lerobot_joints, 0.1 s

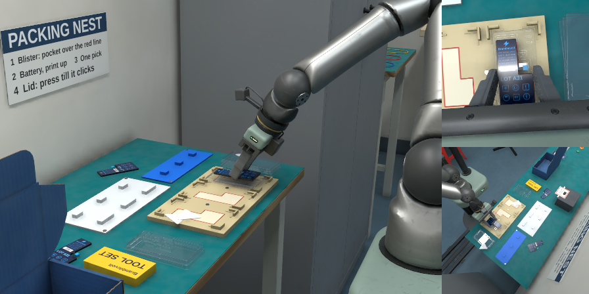R joints -91 -44 -88 140 -87 39 63, 449 -74 42, 49 0 -87, 0 -100 0, 48. Torso joints 388. Camera -36 1035 527, 41 -85 -34, -90 -44 1
{"j1.pos": -91.3, "j2.pos": -44.2, "j3.pos": -88.1, "j4.pos": 140.1, "j5.pos": -86.6, "j6.pos": 39.0, "j7.pos": 63.1, "grip.pos": 44, "t1.pos": 387.5}

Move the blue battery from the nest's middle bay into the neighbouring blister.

{"j1.pos": -92.1, "j2.pos": -44.3, "j3.pos": -89.5, "j4.pos": 140.4, "j5.pos": -88.3, "j6.pos": 38.5, "j7.pos": 64.4, "grip.pos": 40, "t1.pos": 387.5}
